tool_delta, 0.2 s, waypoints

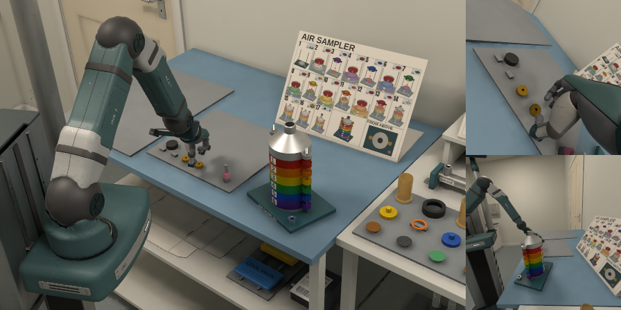R -156 1049 1530, 0 100 0, 40 0 92, 22, tips 16 21 107, 17 72 107, 7 44 74. Base. Camera 1085, -3 56 83, 100 6 0

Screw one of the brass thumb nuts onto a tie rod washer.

R501501521500500500499t500500501i500500500m500500500 B500500500
